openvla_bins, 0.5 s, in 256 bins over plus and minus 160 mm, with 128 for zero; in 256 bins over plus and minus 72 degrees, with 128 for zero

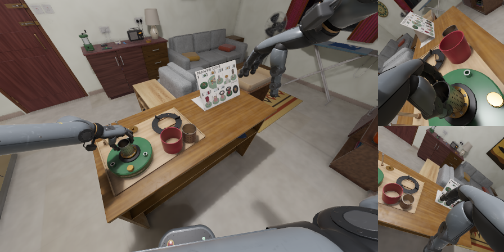R 195 -126 356, 0 68 73, -36 -68 63, 96, tips 17 -13 122, 29 106 123, 6 107 125, -18 107 121. L -316 89 618, 0 69 73, -66 55 -52, 48, tips 17 -12 124, 26 -76 125, 6 -78 124, -13 -42 56. Camera 659, 0 -68 -73

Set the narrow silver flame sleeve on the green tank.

128 128 128 128 128 128 255 128 128 128 128 128 128 128 128 128 128 128 128 128 130 131 128 128 128 88 128 128 128 128 128 128 128 128 128 128 128 128
